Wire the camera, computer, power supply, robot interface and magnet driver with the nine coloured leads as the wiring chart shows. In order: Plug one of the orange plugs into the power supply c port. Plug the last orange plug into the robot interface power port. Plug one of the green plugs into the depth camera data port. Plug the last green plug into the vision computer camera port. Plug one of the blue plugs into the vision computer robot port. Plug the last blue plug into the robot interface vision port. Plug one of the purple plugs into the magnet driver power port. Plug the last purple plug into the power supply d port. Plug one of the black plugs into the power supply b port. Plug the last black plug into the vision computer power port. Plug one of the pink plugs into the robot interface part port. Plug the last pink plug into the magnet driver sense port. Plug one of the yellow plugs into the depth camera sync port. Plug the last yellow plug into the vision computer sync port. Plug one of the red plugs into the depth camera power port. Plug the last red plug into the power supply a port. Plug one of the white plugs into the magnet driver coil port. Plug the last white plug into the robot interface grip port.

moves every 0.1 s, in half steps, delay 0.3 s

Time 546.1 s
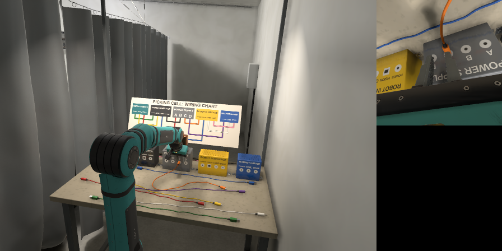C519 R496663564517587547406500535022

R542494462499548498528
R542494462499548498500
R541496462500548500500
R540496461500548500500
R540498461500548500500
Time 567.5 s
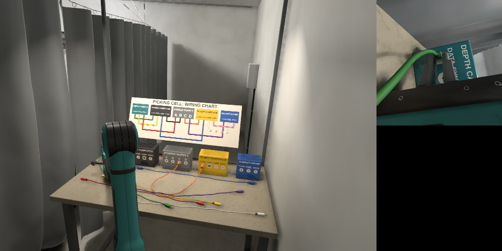C519 R374669595453501588500400501013

R503496495500502500509
hold
hold
R518492486498500499500
R550480467493502496500
R578462442485504491540
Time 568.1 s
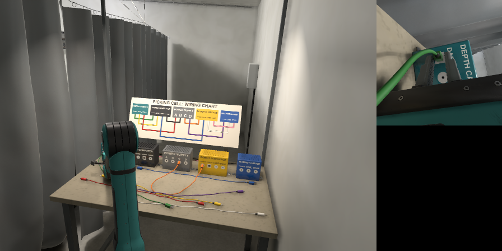C519 R374669594454501589500400501022

R590448422474506485540
R591444408466510479540
R590448399461512476524
R592458393460516473500
R591472391460518473500
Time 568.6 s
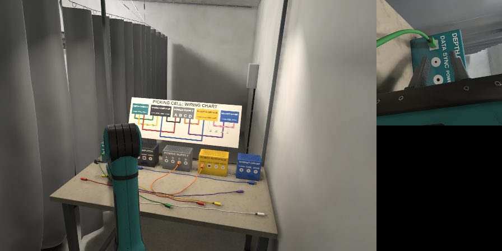C519 R384665587455509589496400508049

R591486388460520473500
R589496389460520473500
R588502391461522472500
R587506394462524474500
R585508397462524472500
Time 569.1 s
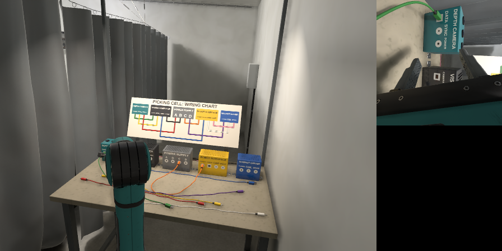C519 R402657565469540586481408536073

R584510398462526473500
R581508398464526473500
R580508400464528472500
R578506402466528471500
R577506405466528470500
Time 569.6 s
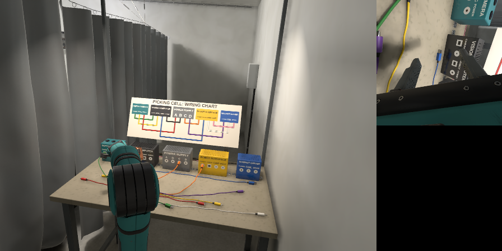C519 R420659544492566575473426562073

R573506407468528472500
R572506408468530470500
R571504411467530469500
R567502413469530469500
R566502415470530470500
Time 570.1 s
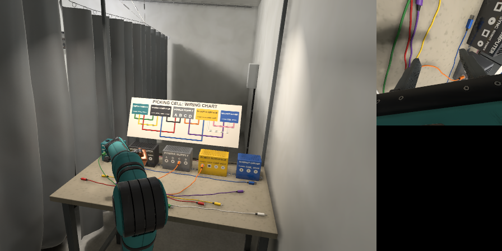C519 R437660524519580557475448582073

R563502417470530469500
R561502420471532468500
R558500424471532467500
R555498426471532469500
R552498430470532468500
